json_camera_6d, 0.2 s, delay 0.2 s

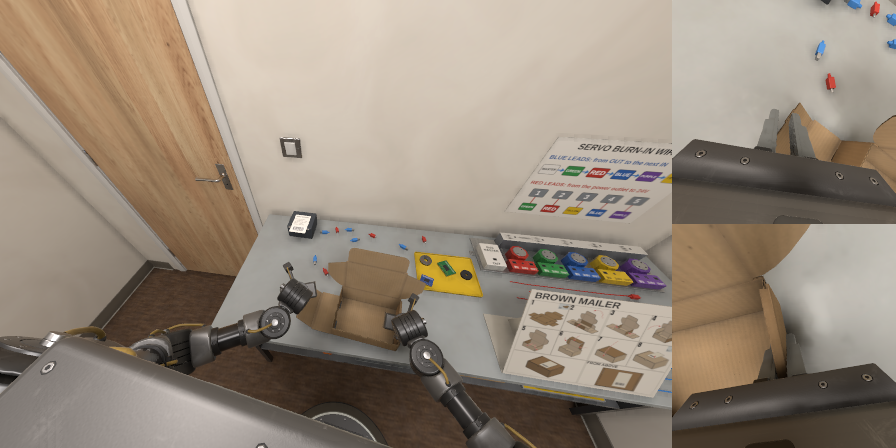R 217 348 792, 11 34 93, 97 18 -18, 8. L -125 237 811, -7 20 98, 98 -16 10, 16. Base. Camera 1640, 0 -70 -71
{"right": {"position": [0.217, 0.348, 0.792], "rotation": [0.226, -0.923, 0.311, 0.968, 0.177, -0.178], "gripper": 0.008}, "left": {"position": [-0.125, 0.237, 0.811], "rotation": [-0.173, -0.967, 0.186, 0.982, -0.157, 0.101], "gripper": 0.016}, "base": [0.000, 0.000, 0.000]}

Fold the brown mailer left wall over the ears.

{"right": {"position": [0.217, 0.348, 0.792], "rotation": [0.227, -0.922, 0.312, 0.968, 0.179, -0.174], "gripper": 0.000}, "left": {"position": [-0.149, 0.234, 0.835], "rotation": [0.116, -0.971, 0.207, 0.992, 0.104, -0.066], "gripper": 0.016}, "base": [0.000, 0.000, 0.000]}
